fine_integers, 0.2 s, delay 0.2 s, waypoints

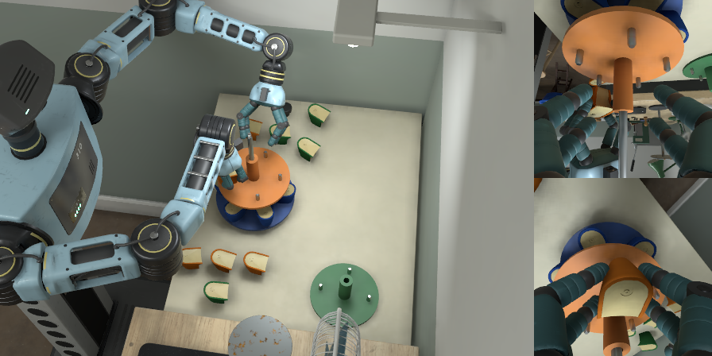R 375 200 173, -3 16 -99, -69 71 13, 25, tips 20 -19 128, 19 21 129, -19 24 130, -19 -27 130. L 440 300 202, -11 -71 -69, 99 -16 0, 56, tips 18 36 131, 19 -36 131, -19 -36 131, -19 36 131. Base. Camera 671 -664 1537, -12 53 -84, 99 16 -4
37533,19955,17272,-11595,28695,2467,2451,1960,-1941,12812,1857,2130,12939,-1857,2370,13007,-1857,-2723,13050,43991,30001,20174,19045,16179,-8061,5641,1849,3631,13076,1857,-3630,13091,-1857,-3554,13084,-1857,3553,13100,0,0,0

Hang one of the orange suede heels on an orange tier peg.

37535,19968,14475,-11737,28624,2414,1015,1889,7,12018,1857,-1458,10939,-1857,-1525,10913,-1857,1559,10754,43991,29954,20192,19049,16208,-8077,5578,1849,3608,13074,1857,-3563,13088,-1857,-3645,13084,-1857,3592,13102,-14,24,4
